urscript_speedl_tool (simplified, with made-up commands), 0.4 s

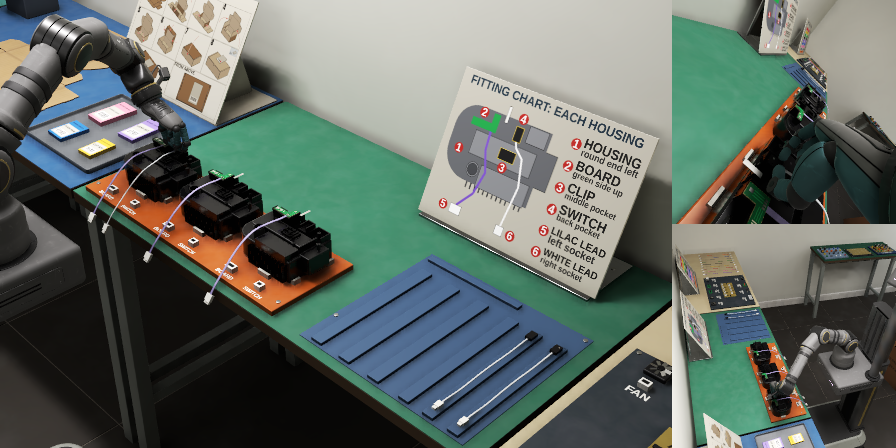R -339 998 1815, 8 100 2, 69 -4 -73, 3, tips 14 27 91, 16 48 92, 5 38 52. Base. Camera 1079, -1 55 84, 100 1 0

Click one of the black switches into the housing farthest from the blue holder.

speedl(in_tool([-0.002, 0.002, 0.013, 0.00, 0.00, 0.00]), a=5)
rq_move(253)
set_thumb([0.000, 0.000, 0.000])
set_index([0.000, 0.000, 0.000])
set_middle([0.000, 0.000, 0.000])
set_base([0.000, 0.000, 0.000])
